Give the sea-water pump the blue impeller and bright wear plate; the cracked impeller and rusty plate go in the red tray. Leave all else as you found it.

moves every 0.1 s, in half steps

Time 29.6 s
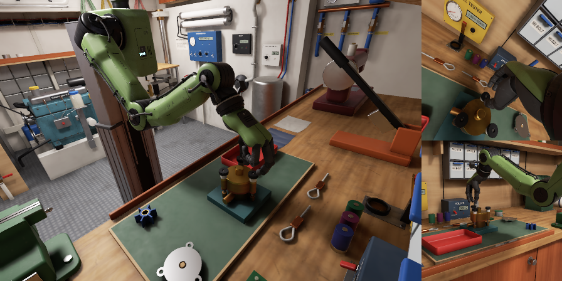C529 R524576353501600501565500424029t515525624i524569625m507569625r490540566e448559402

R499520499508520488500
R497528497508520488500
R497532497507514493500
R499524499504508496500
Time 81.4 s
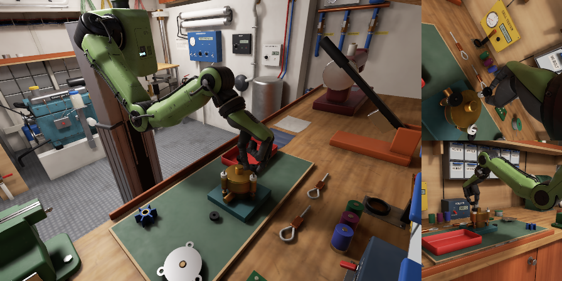C529 R524577353488596473592500460007t516531624i517561626m507545563r490543555e448561404

R469482453500518500500
R457504437499524499500
R454530431499524499500
R459556438500520500500
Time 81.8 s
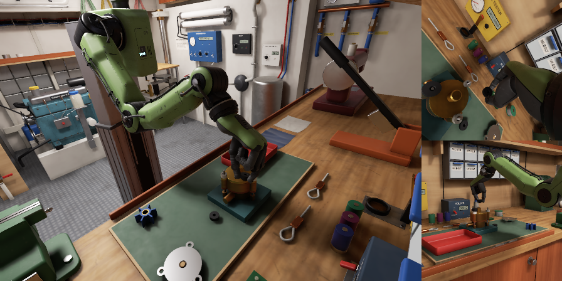C529 R516577342485596475585499447007t516531624i517561626m507545563r490543555e443559398

R466570448500516500500
R471580458500512500500
R474582463499508501500
R480582474
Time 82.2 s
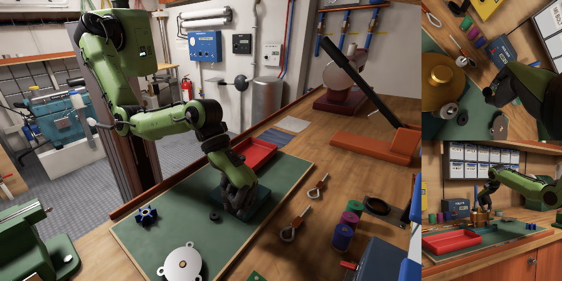C529 R509594332482596477579500439007t516531624i517561626m507545563r490543555e438561396

R488574484
R493556493500498500500
R499536499
R500516500
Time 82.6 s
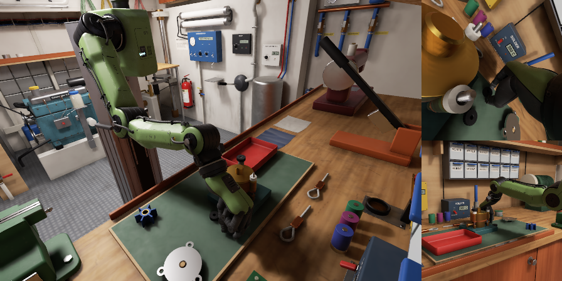C529 R508606330482596477580500439007t515531624i517561626m507545563r490543555e436563397

hold
R499504501t504520493i502480492
hold
Rt503515495i501485494
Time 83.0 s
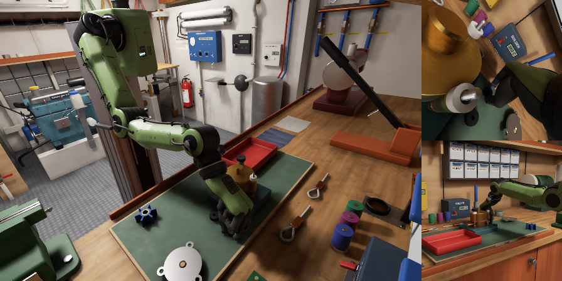C529 R508606330483596477580500440007t516531624i516561626m507545563r490543555e436563397

Rt501505499i501495499
R500502500t499500500i501501500
Rt499498500i501502500
Rt499498500i500503500
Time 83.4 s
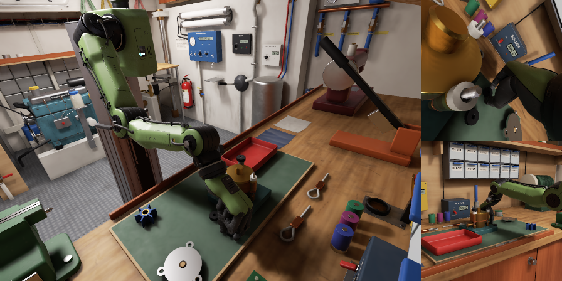C529 R507606330482596477580500440010t515528625i517562626m507545563r490543555e436563397

Rt500497499i500505500
Rt500494499i500510500m500499505r500498504
Rt500495500i499510500m500499506r500497506
Rt500499500i498509500m499500506r500498507
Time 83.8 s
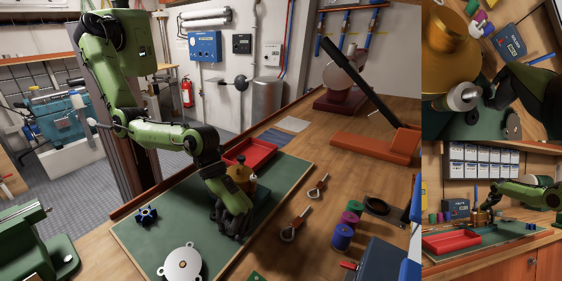C529 R508606330482596477580500440018t515523624i516568625m507544567r490541559e436563397

Rm499500506r500499506
Rt500503500i499502500m500500506r500500505
Rt501510499i501492499m500500502r500500501
R501496499t501511498i501490499m500500497r500500497
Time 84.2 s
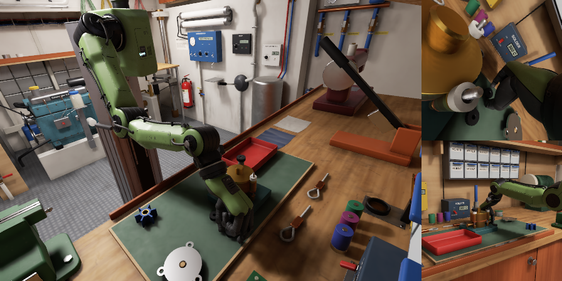C529 R508606330482596477580500440017t515525624i515571625m506544573r490540565e436563397

R500478500t501510498i501490499m500500497r500500497
R501456501t499494501i499503501m500500502r500500502
R502434510500504497500t499491501i499505501m500500502
R505422521501506496500t499492501m500500502
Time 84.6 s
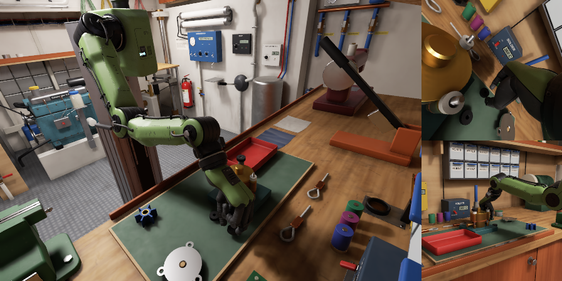C529 R508598331482596477579500439015t515526624i515569625m506544572r490540565e436562396

R507414534504506496500t500497500i500501500m500500502
R512414543507508493500t501500500
R514418553510508492500
R516430563511506491500t500501500
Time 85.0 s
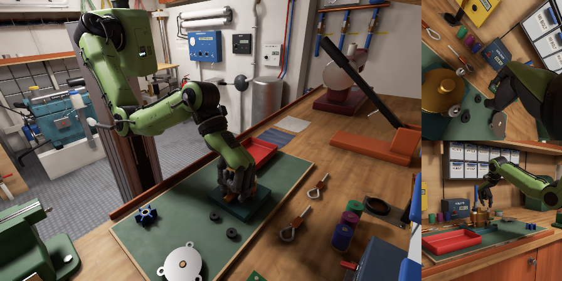C529 R510581340486597482575498434018t515523624i515570625m506543574r490540566e438561397

R519454577512504490500
R521480590515502489500
R524494595518500489500
R524498592518500489500
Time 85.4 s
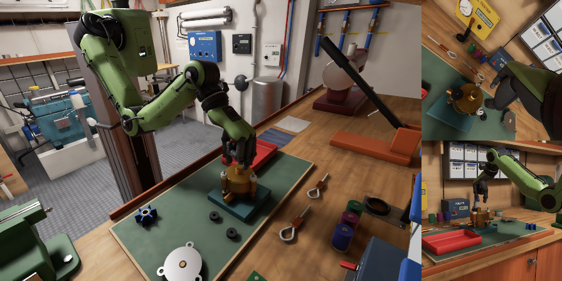C529 R515575357494599492574499433017t515524624i515570625m506543574r490540566e442564403

R519504580515498489500
R516508563511498491500
R509508535
R505502513
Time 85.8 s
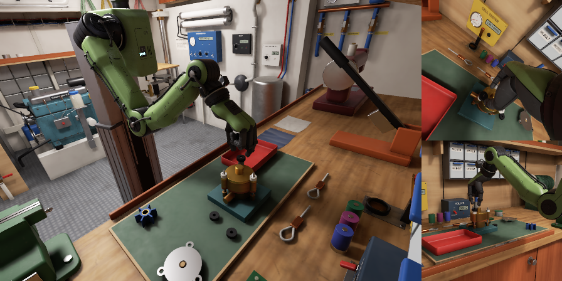C529 R518576371500600499575499434017t515524624i515570625m506543574r490540566e443568410

hold
R501500501
hold
hold
hold
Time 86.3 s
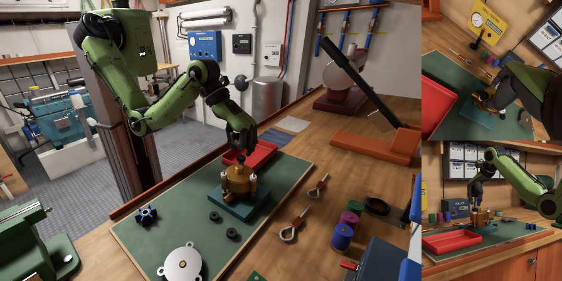C529 R518576371500600500575500434017t515524624i515570625m506543574r490540566e443568411

R502512504500498500500t500502500i500497500
R502524507t501509498i501491498m500500498r500500498
R500530506t500503499i500496499m499500500r500499500
R500524503t500498501i500503501m500500501r500500501
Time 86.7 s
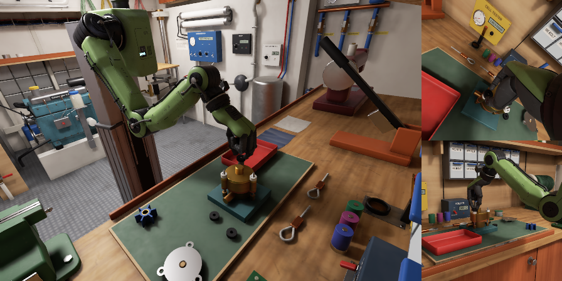C529 R518580372500600500575500434010t515529623i516564624m506543573r490540565e442569412

R500514500500500500500i499505501r500500501
Rt500497501i499504501
Ri500501500
hold
R503500503500498500500t500501500i500499500
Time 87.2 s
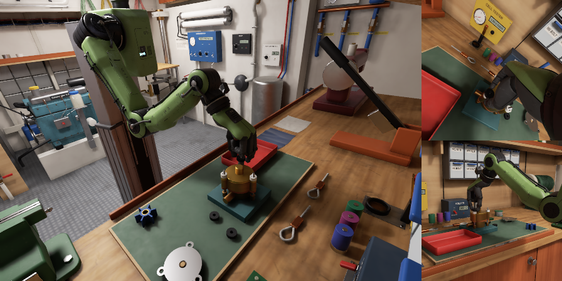C529 R518581372500600500576500434016t515525624i515569625m506543575r490540566e441570412

R523500505500494500500t500506499i500495499m500500499r500500499
R536498503500492500500t500502500i500498500r499500500
R510498480500504500500t500504499i500497499r500500499
R473498459500518500500t501510498i501494499m500500498r500500498
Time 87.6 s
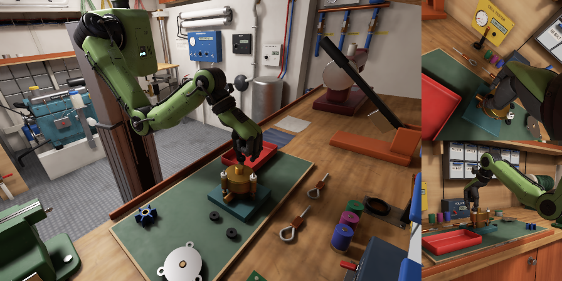C529 R521581371500600500575500434018t520522625i516565625m507543574r490540565e444568412

R451500477500516500500t499516496i501491497m500500497r500500497
R452500511i501493498m500500497r500500497
R489500542500488500500t497500500i499506502m500500502r500500502
R531500555500476500500i499509502m500500502
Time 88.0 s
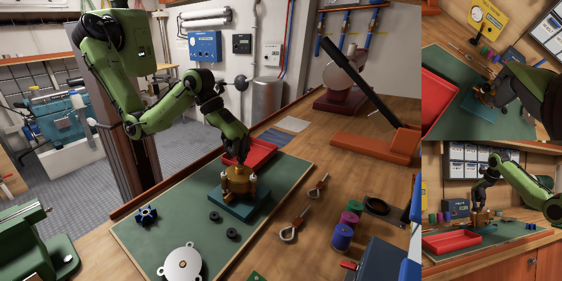C529 R515581372500600500575500434011t515532623i514572626m507543572r490540564e438571412

R555500531500482500500i500504501m500500502r500500503
R552502493500496500500i501494500m499500502
R512498457500512500500i500496500
R466500445500522500500m500500501
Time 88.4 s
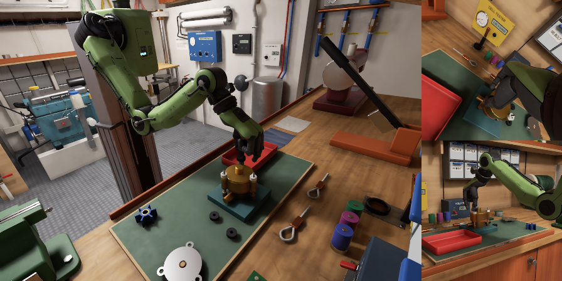C529 R522581371500600501575500434017t522524625i515568626m506543574r490540566e444568412

R445500474500516500500t497501500
R451500512t491507499
R491502546500488500500t496505499
R531500555500476500500t499501500
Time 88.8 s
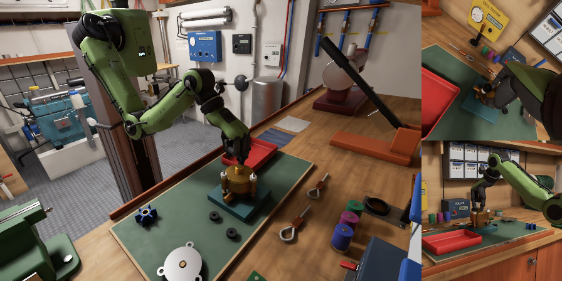C529 R515581373501600500576499434017t515527624i514575627m506543574r490540566e439571412

R554500527500482500500
R548500489501496501500i502490498
R509498454500512500500i501496499
R469500445500522500500i500499500
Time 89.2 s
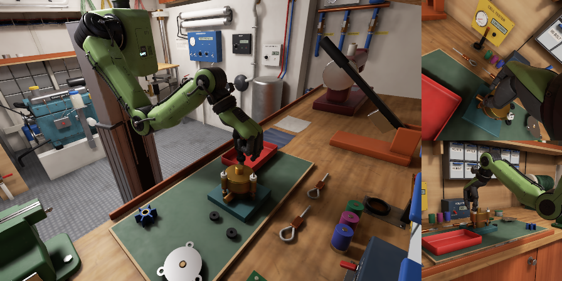C529 R521581370500600501575500434017t522522625i516566625m506543574r490540566e444568412

R446500476499516499500
R452502514499504499500t494508499
R491502546500488500500t497505499
R532500554500476500500t499501500
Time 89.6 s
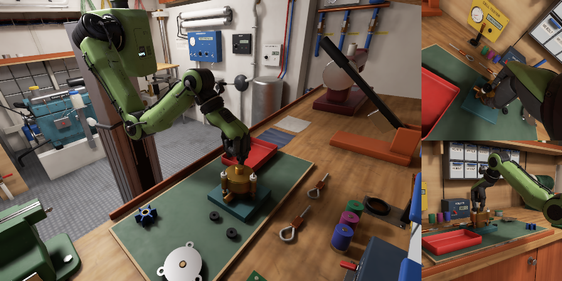C529 R515581373501600500575499434016t515527625i514574627m507543574r490540566e438571412

R554500527
R549500490501496501500i502491499
R509496454500512500500
R469500445500522500500i500499500
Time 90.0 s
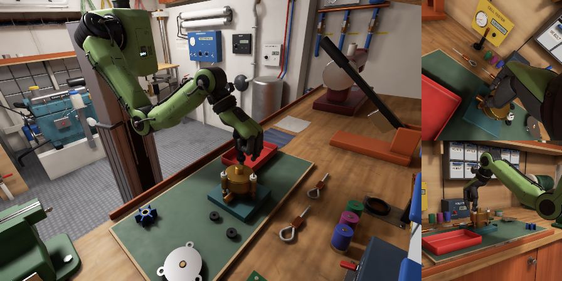C529 R521581370500600500575500434017t522523625i516566626m506543574r490540566e444568412

R446502476500516500500i499500500
R451502512t494507499
R489502544500488500500t497505499
R531500555500476500500
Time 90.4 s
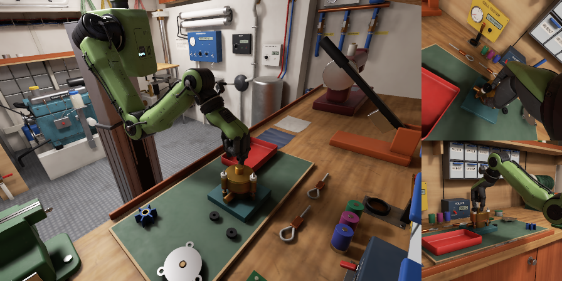C529 R515581373501600500575499434017t515527625i514574627m507543574r490540566e438571412

R554498527500482500500t499500499i501497499
R549500490500494503500i502490498
R511498456500512500500i500496499
R469500445500522500500i500499500
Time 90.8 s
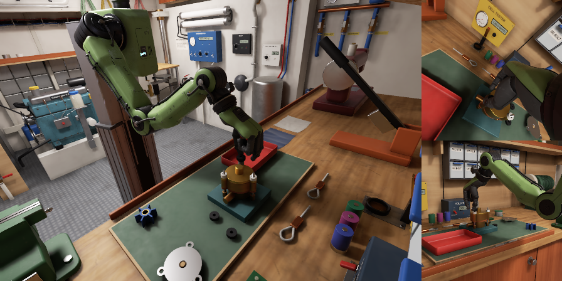C529 R522581371500600501575500434016t522523624i515566625m507543574r490540566e444568412

R446500476499518499500t497502500i500501500
R451502512499504499500t494507500
R491504546500488500500t496505499
R529500554500478500500t499501500
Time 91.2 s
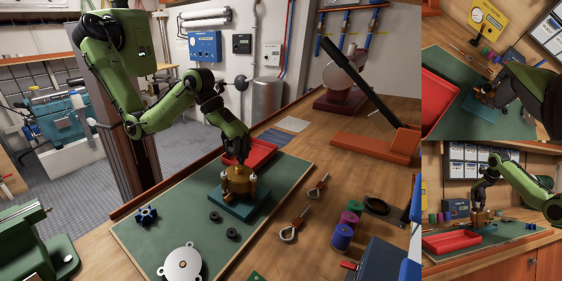C529 R514581372501600500574499433015t516527624i514570625m507543574r490540566e438571412

R532500524501488501500t499500500i501496500
R512500487500504503500i502490499
R499498475i501493499
R496500483
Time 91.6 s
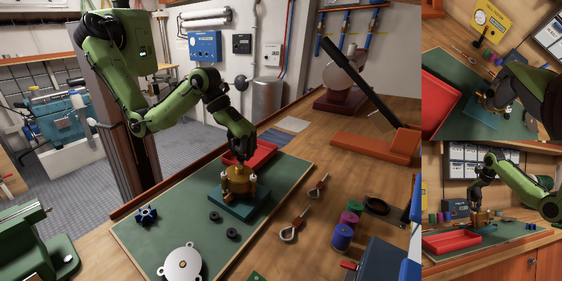C529 R518581372500600500576500435013t515527624i516566625m506543574r490540566e442570412

Ri500497500
hold
Ri499499500
hold
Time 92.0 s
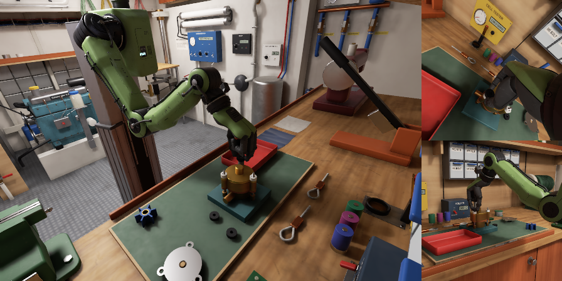C529 R518581372500600500576500435012t515527624i515565625m507543574r490540566e442570412

R511500502500498500500
R531500507500492500500i500499500
R527498494500496500500i500501500
R490498467500514500500i500502500
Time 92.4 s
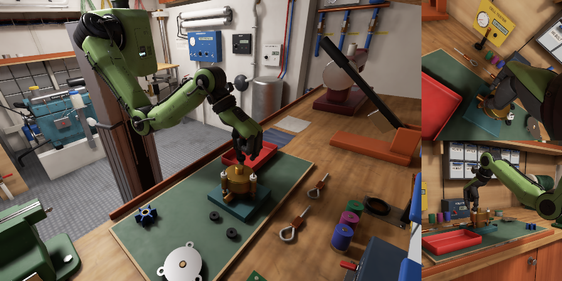C529 R522581372499600500577501436018t517522625i515565625m507543574r490540566e445568413

R459500465499520499500t500505499
R446500494t495508499
R469502528500496500500t496510498
R513500555500480500500t499503500
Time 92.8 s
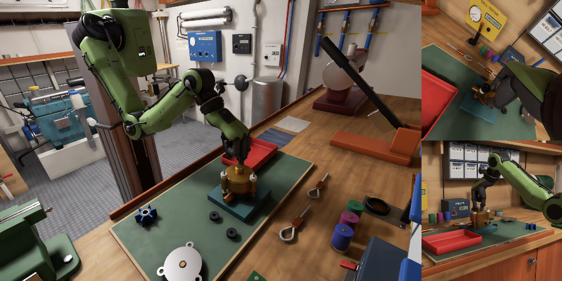C529 R514581372500600500574500433013t515529624i514570626m506543574r490540566e438571411

R545498543500478500500t500499500
R556500507
R530498467500504500500i501493499
R486500444500520500500i500498500
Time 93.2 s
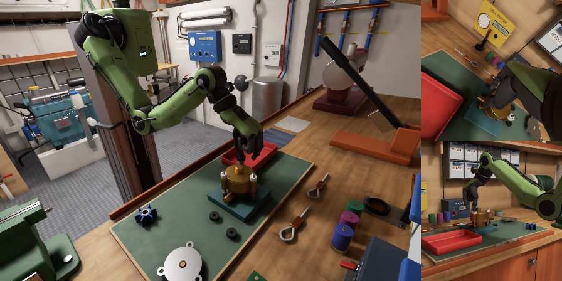C529 R522581372500600500577500436014t519525625i515566625m507543574r490540566e445568413

R454500458500522500500
R445502496t494504500i500501500
R469502531500496500500t493508499
R513502555500480500500t498503500
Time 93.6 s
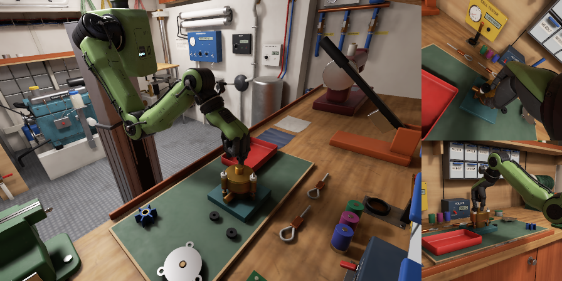C529 R514581372500600500574500433015t515527625i514571626m507543574r490540566e438571411

R546498542500478500500t499501500
R557500509i501491499
R531498469500504500500i501493499
R486500444500518500500t500499500i500498500
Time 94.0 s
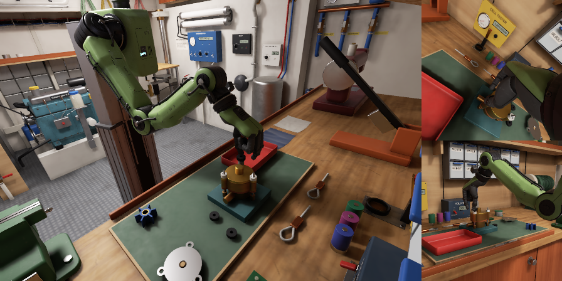C529 R522581372500600500577500436014t519526625i515566625m507543574r490540566e445568413

R454500458500520500500
R443500494t494504499i500501500
R470502530500496500500t493508498
R513502555500480500500t498503499
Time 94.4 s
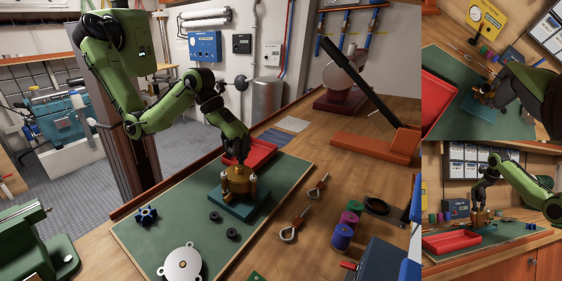C529 R514581372500600500574500433014t515527624i514570626m507543574r490540566e439571411

R545498543500478500500t499500500
R556500507i501491499
R531498469500504500500i501492499
R487500445500520500500i500498500
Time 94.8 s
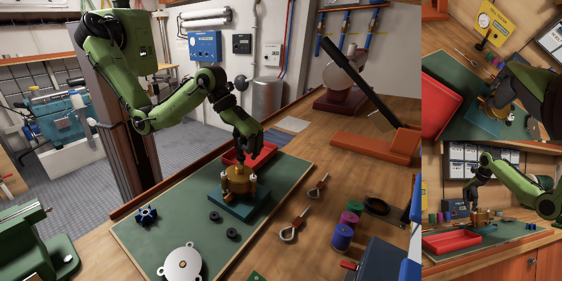C529 R522580372500600500577500436015t518525625i515565625m507543574r490540566e445568413

R454500458500522500500
R445500496t494505499i500501500
R472502531499496499500t494508499
R514502556500480500500t498503500
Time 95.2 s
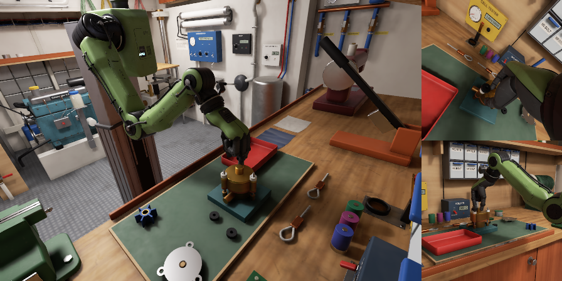C529 R514581372501600500574499433014t515527624i514570626m507543574r490540566e439571411

R545500543500478500500t499500500
R556500507i501491499
R530498467500504500500
R486500444500518500500i500499500
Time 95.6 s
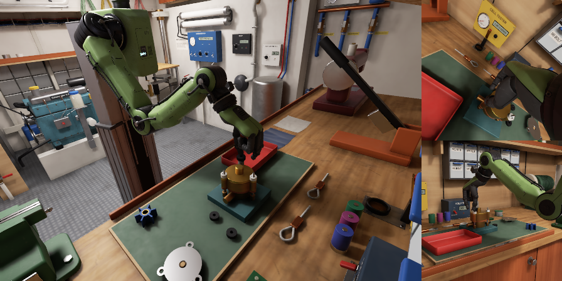C529 R522580372500600500577500436015t518525625i515566625m507543574r490540566e445568413

R454502458500520500500
R445500496500512500500t494506499
R472502534500496500500t497507499
R514500556500480500500t500502500
